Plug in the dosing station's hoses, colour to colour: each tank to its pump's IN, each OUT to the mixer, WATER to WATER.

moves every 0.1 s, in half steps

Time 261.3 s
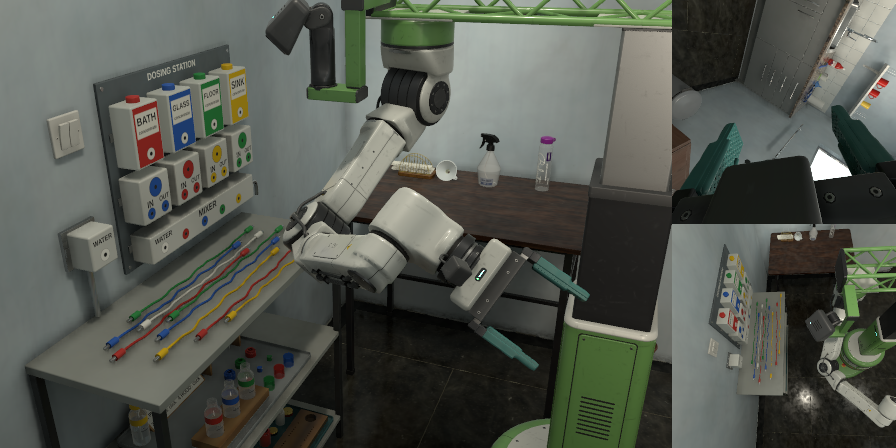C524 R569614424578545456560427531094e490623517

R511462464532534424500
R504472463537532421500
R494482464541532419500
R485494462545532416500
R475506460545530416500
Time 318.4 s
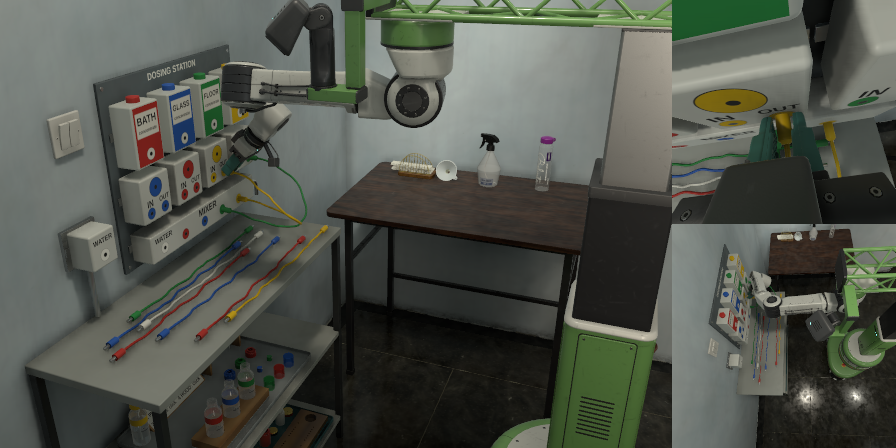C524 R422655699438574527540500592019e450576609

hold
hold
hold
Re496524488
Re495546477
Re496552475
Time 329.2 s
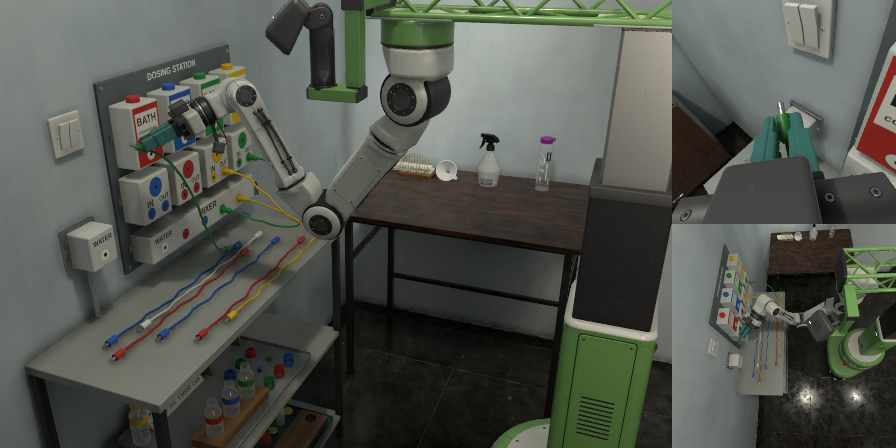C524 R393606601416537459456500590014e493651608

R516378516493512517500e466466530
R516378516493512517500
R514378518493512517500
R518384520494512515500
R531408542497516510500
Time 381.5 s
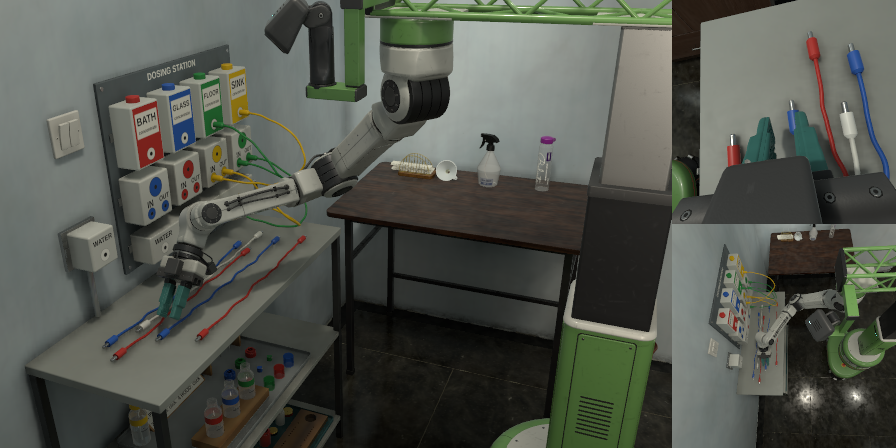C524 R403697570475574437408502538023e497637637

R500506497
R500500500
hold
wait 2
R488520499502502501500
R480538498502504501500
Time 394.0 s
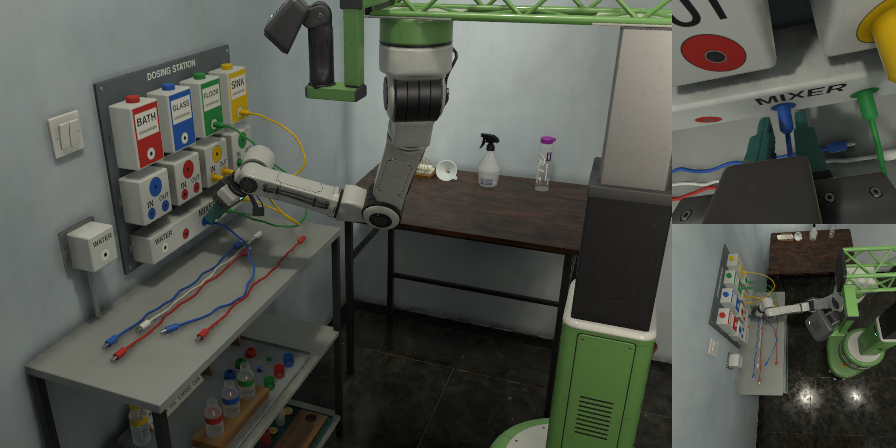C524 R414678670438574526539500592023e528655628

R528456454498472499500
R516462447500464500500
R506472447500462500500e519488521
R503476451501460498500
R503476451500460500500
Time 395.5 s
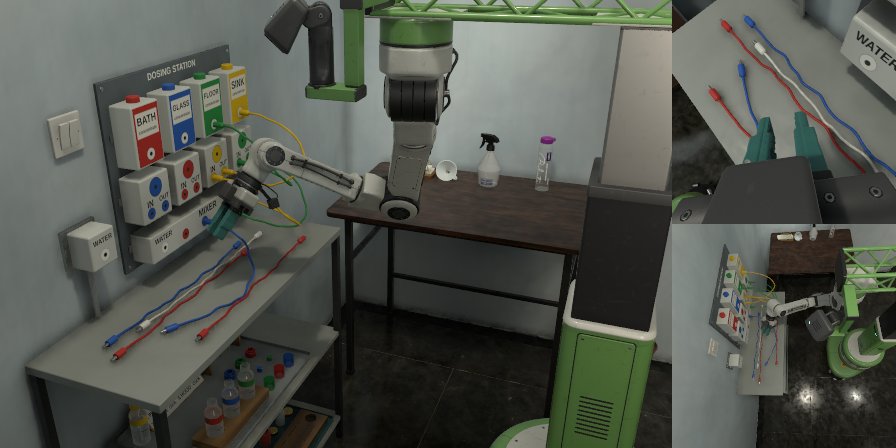C524 R424668618445574462443499582023e538652633

R523526391498460499500e494508488
R519530393500460500500e487506491
R512536393500462500500e477504491
R504544397500462500500e467504491
R491558405500466500500e455504488
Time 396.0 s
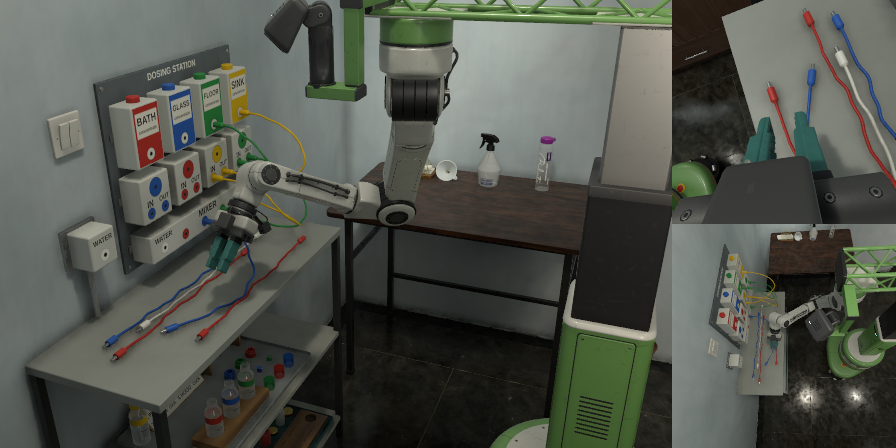C524 R429678586464574444415500553023e533653630

R482570418500472500500
R480574439500480500500
R483570458500488500500
R490554476
R495536487
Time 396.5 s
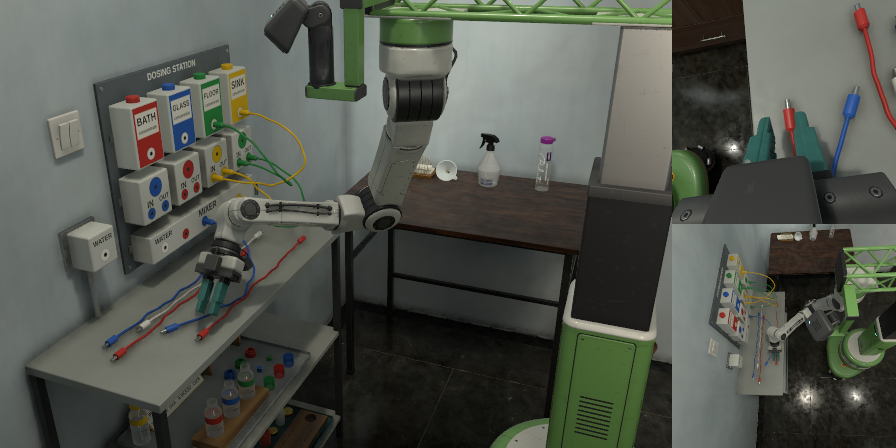C524 R425696571475575438408500538023e524655625

R498516496
R500504500
hold
hold
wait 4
R493518495500502500500
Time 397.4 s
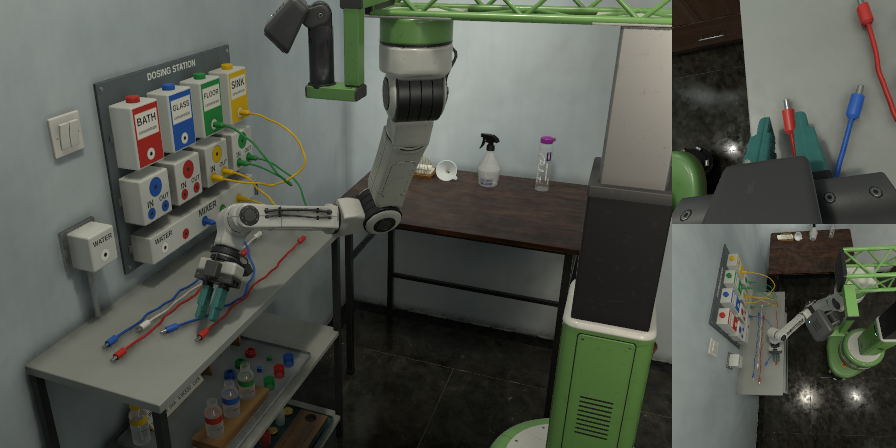C524 R424698570474575439408500539023e524656624

R489534492498504499500
R490534490
R493526495
R498516496
R500508497
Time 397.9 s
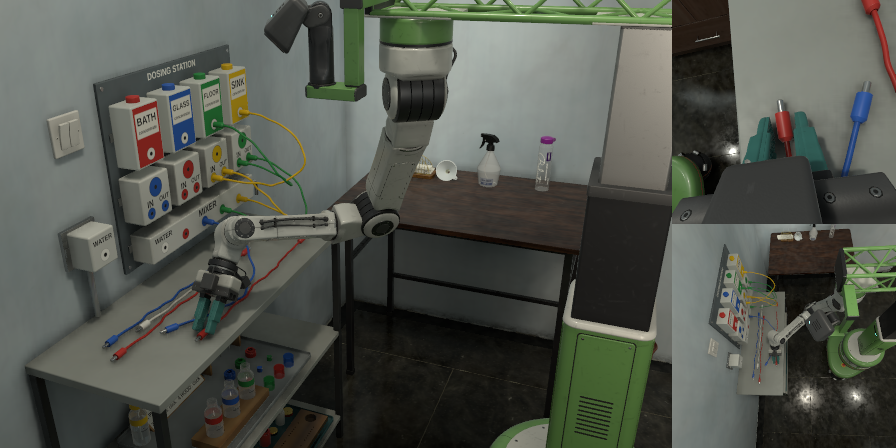C524 R422705569474574438408501540023e522657622

hold
hold
R500498500500500500477
hold
hold
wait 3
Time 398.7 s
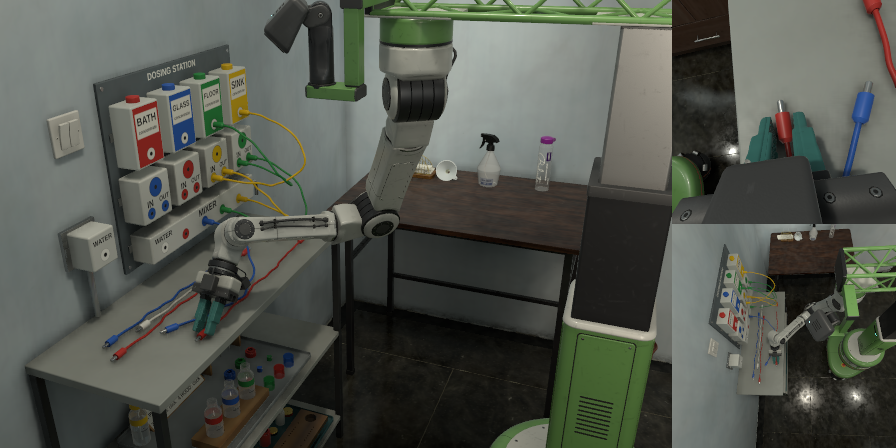C524 R422705568474574438408501540016e522657621

hold
hold
hold
hold
R500476500
R499450502499502502500
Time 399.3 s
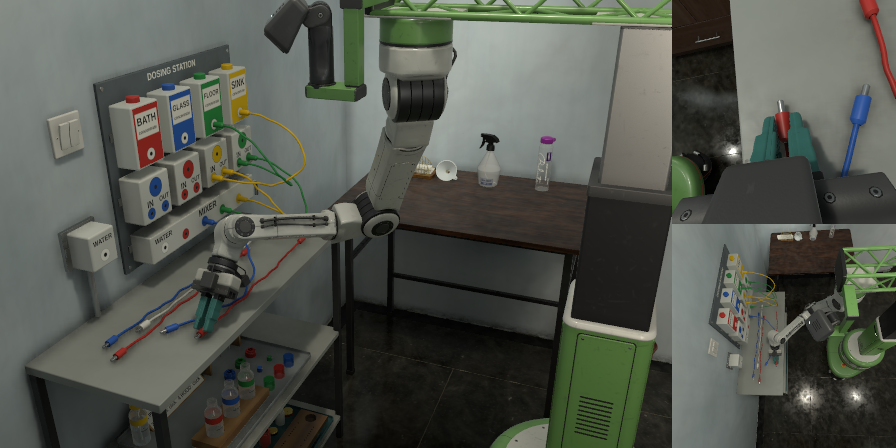C524 R422704568474574438408501540013e522657622

R493422507496506502500
R489402509492510504500
R482390512488514506500
R478388517487518508500e501494516
R474388519486520510500e498494513
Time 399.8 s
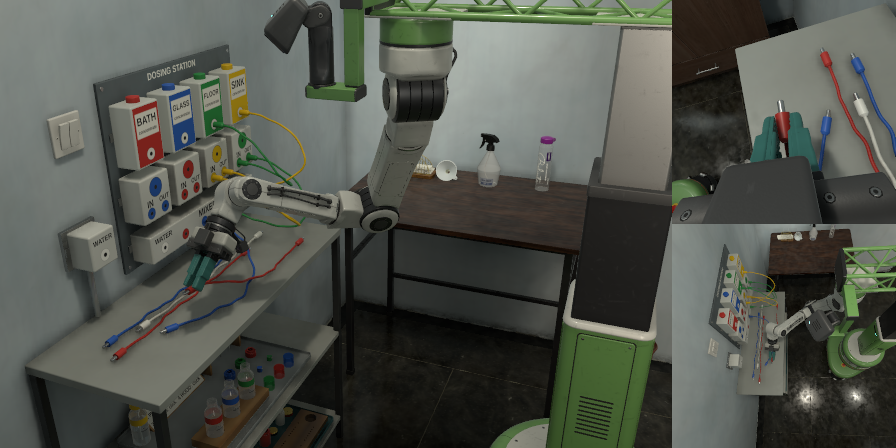C524 R418675572462567437414500551013e523655625

R474388519484522508500e496494509
R476388517484522508500e491492509
R476388520486520510500
R476386520486520512500
R473386520486520512500
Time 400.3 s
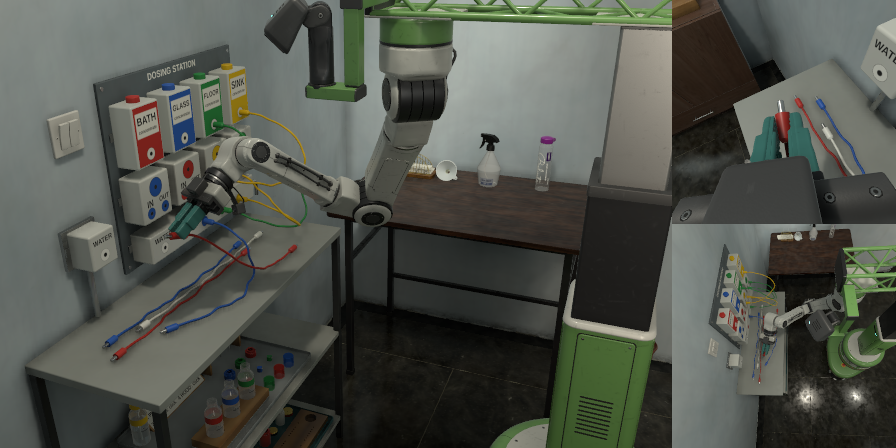C524 R411645577444555438426500567013e520653628

R474388519488520514500
R475388521489522512500
R477386523489522512500e471474524
R475386521488520514500e467470526
R475388521490520515500e464470523
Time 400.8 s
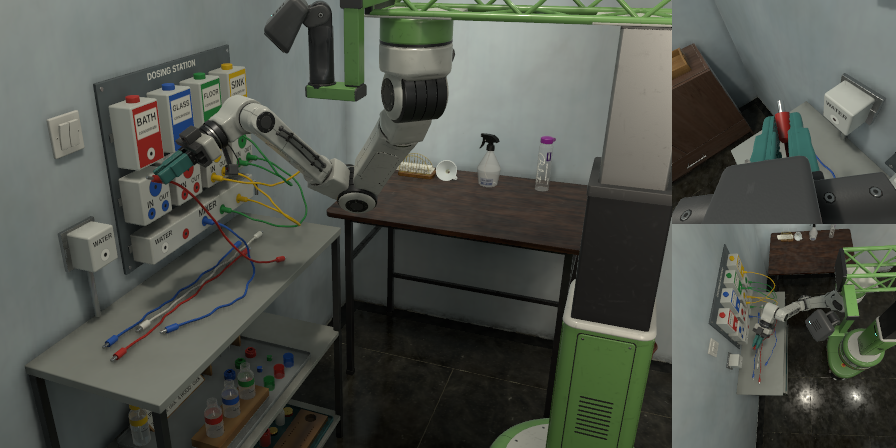C524 R405615583427541445440501580013e512646634

R478388521491522516500e461468521
R477386523491522516500
R477386523491520516500
R477386523491520516500
R478386524491522516500
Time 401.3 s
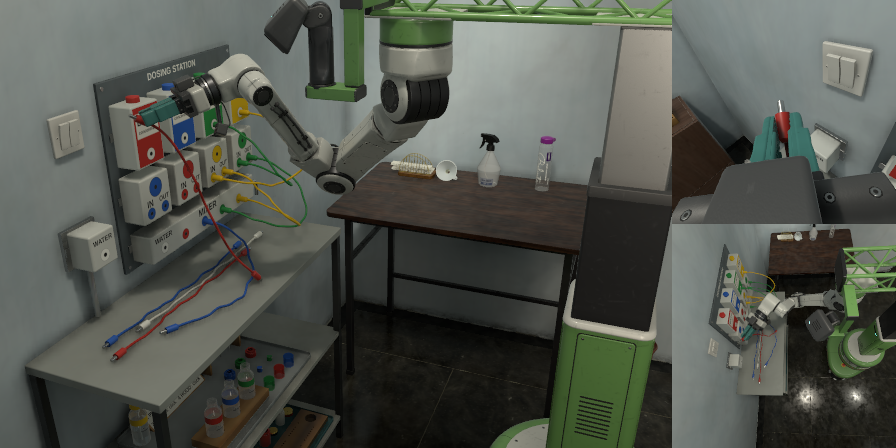C524 R398585589413527458456500590013e499636639

R479388527494522515500
R482398532495524514500e457448516
R501448550499526502500
R520506568503528490500
R534552573506526482500
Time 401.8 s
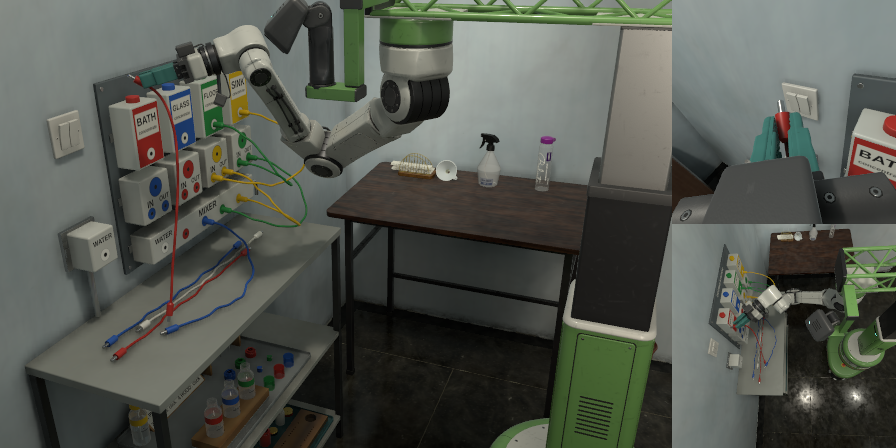C524 R398570600406523477476501597013e493626644

R540580568505522476500
R542592565504520473500
R544594566504518473500e556534501
R545592564503518472500e556532501
R544590566501518474500e553532494
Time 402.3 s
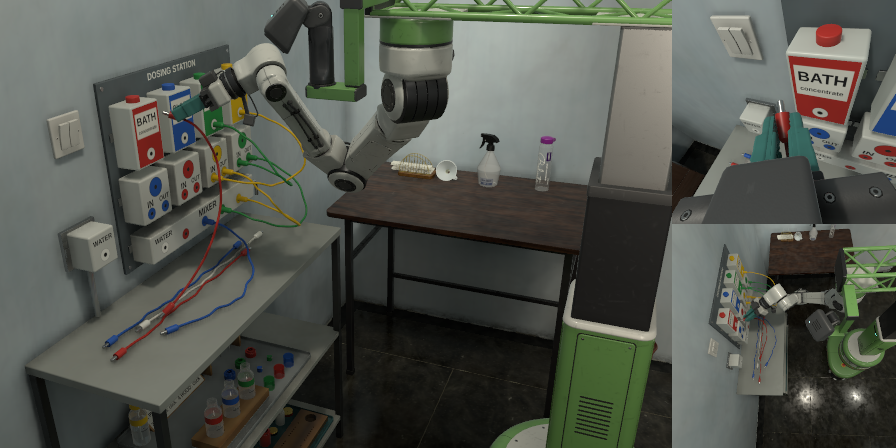C524 R410596620412547496496500600013e507636643

R544590563501518474500e548534488
R545590564500518473500e546532484
R545590564498520472500e543530484
R542590565497520473500e543530481
R540592565497520476500e541530477
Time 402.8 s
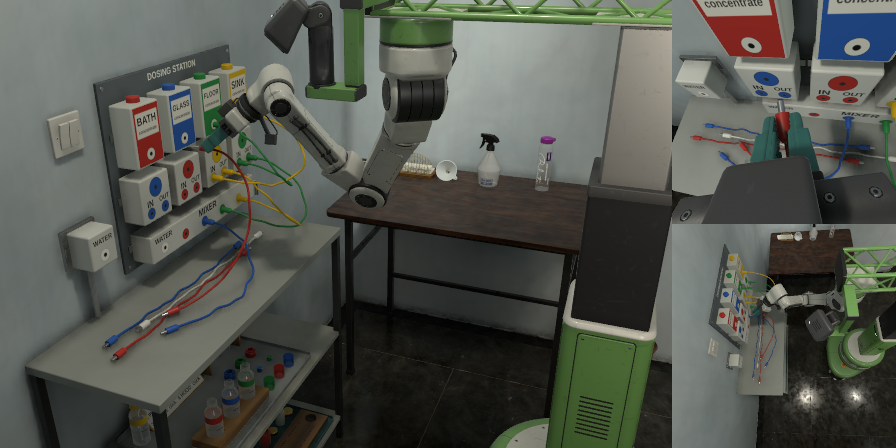C524 R421618635424564509512501599013e520645639

R533590568498520479500
R519588570497522483500
R505586572496524488500
R488582575499522492500
R473578572500522497500e503508490
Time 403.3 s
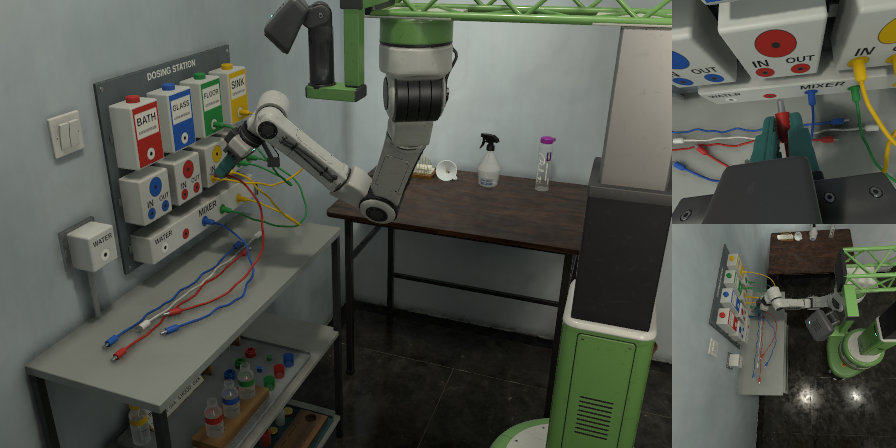C524 R423644656437575521533501594013e526652632

R460568560500516500500
R456556545502510501500
R462538529
R471522516502502501500
R484508508
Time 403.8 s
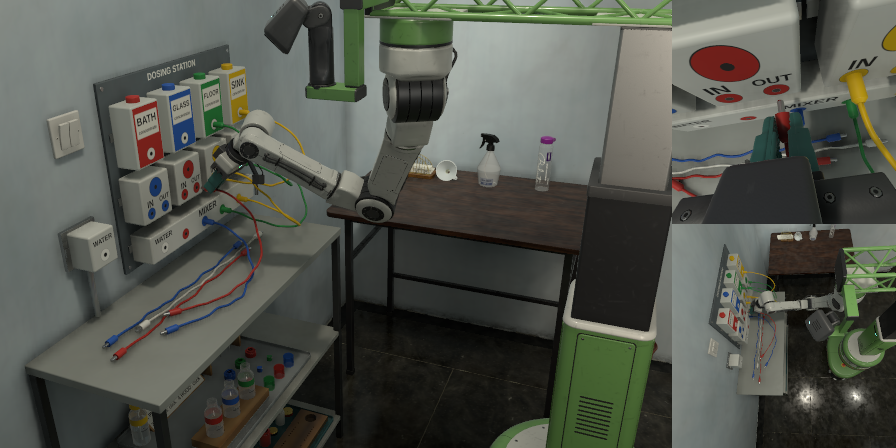C524 R414656666439575526540500592013e523651632

hold
hold
R500498497
hold
hold
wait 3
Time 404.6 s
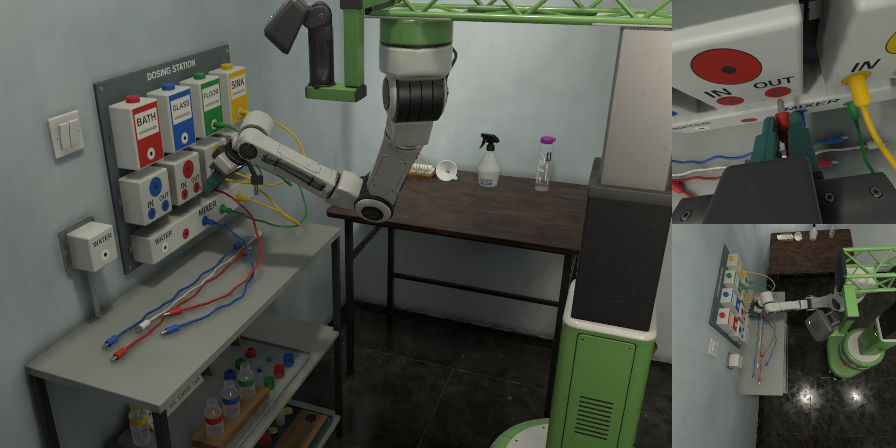C524 R414655665439574526540500592013e523651632

R496498499500502500500
R490498500
R486498502
R487498505
R485498507
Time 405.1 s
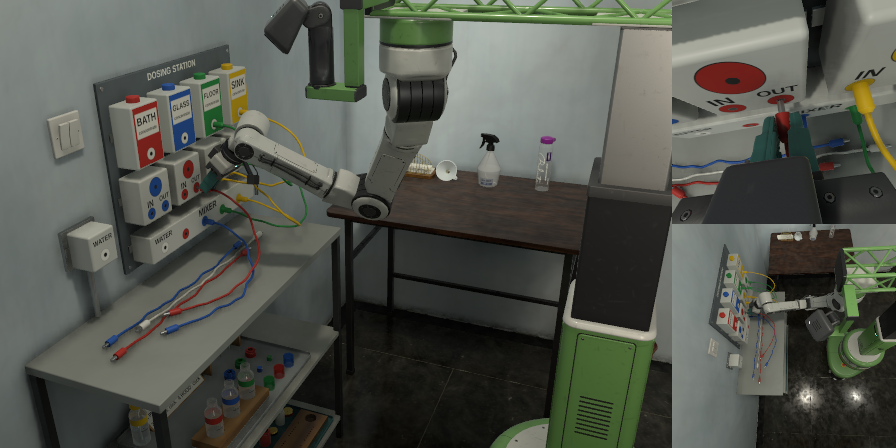C524 R411655666439574527540500592013e521650633

R485500507
R480498508
R476498510500500503500
R475498511501500506500
R472498512504500508500
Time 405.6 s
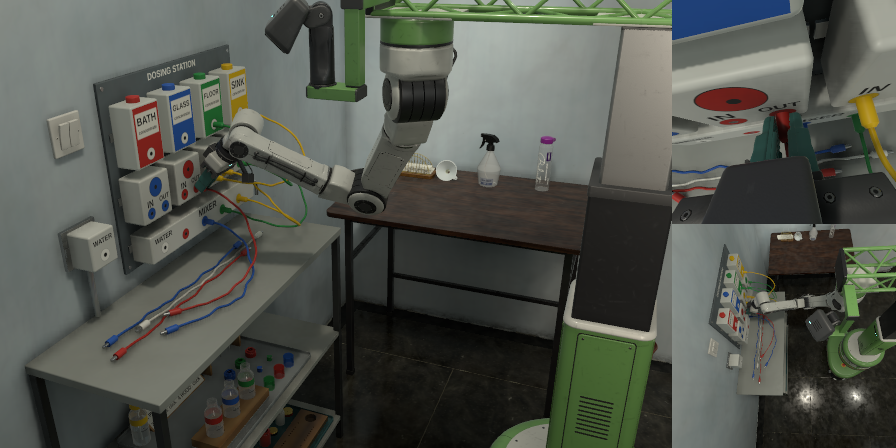C524 R408655667440575526540501591013e518648635

R472498512
R468498514e493492507
R468496514505502511500e494492505
hold
hold
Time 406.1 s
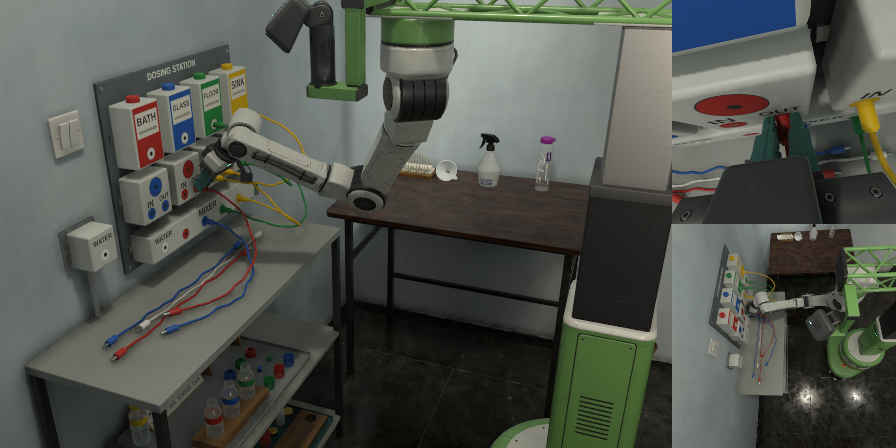C524 R407655668440576526540500592014e518646637

hold
R479498509503502510500
R488498506
R497498500503502507500
R505498496502502504500
R506498495500500503500
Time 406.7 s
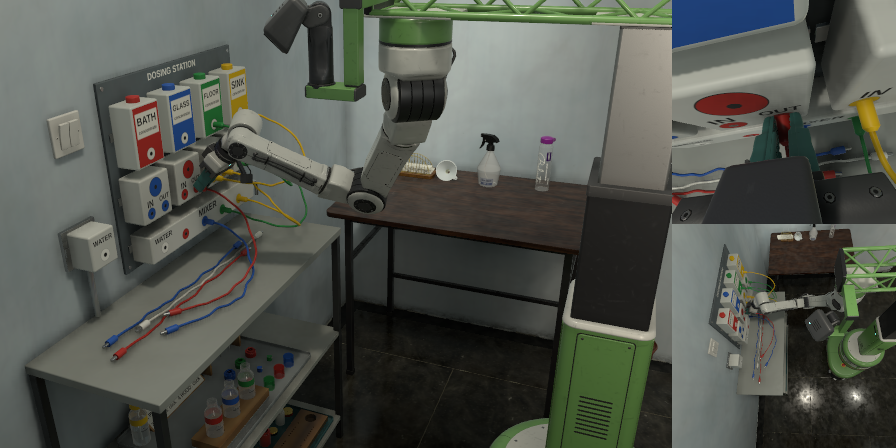C524 R407655668439575527541500591014e518647635

hold
R505498496
hold
R501498498500500500500 B500500500
hold
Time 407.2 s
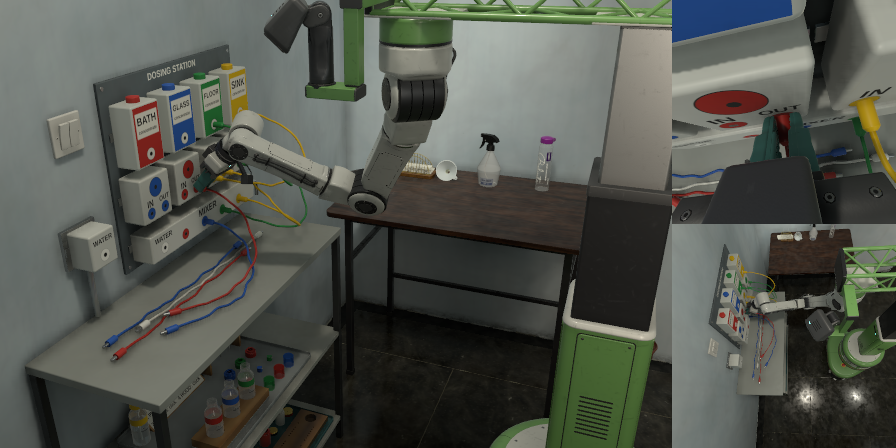C524 R407655668438574527541500591014e519648635

hold
hold
R500498500
hold
hold
hold
R500498500500500500510
R500498500500500500509
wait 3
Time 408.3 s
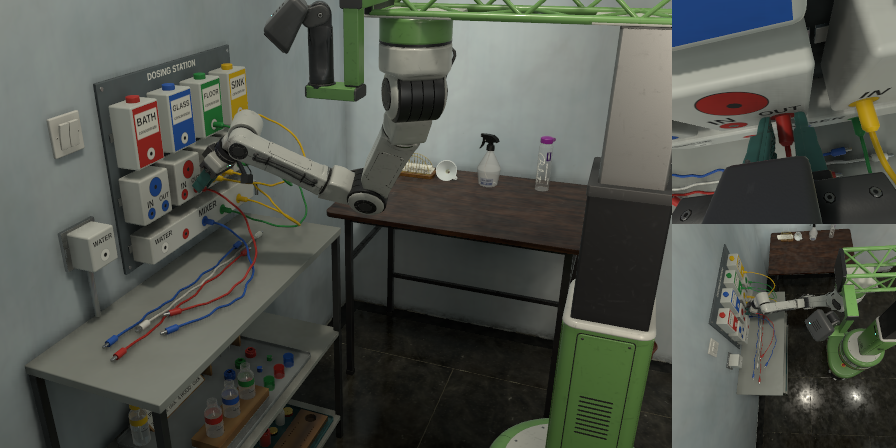C524 R407655668439574527541500591022e518648635

hold
R501500498
R512490494
R530476485498500499500
R540456467500498497500
R538440446500494497500
